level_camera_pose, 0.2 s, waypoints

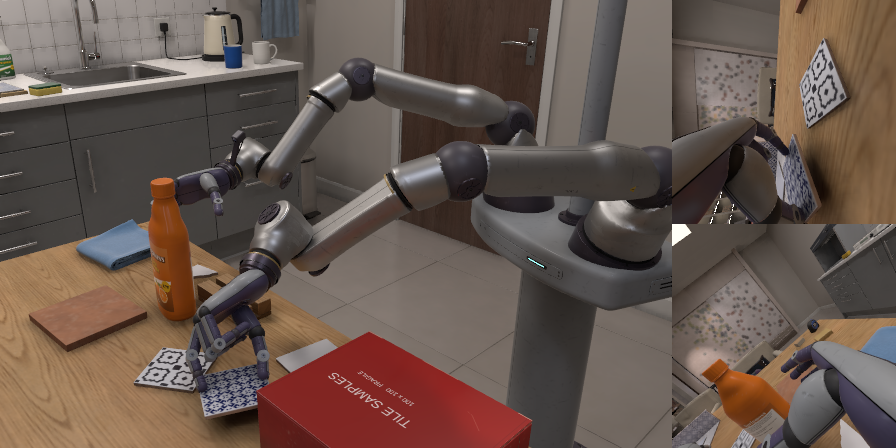R -288 437 1128, 10 26 -96, -99 1 -10, 99, tips 17 -6 137, 28 109 138, 6 109 138, -17 109 133. L -153 540 746, 23 67 -71, 92 10 38, 39, tips 13 -7 137, 26 -94 138, 5 -32 78, -11 -27 71. Camera 589, 0 38 92, 100 1 0
R428609532510526404401501490099t500500500i500500500m500500500r500500500 L462635437523567429592510538039t500500500i500500500m500500500r500500500

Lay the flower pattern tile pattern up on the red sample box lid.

L462625437523567429592510539024t505466496i497535494
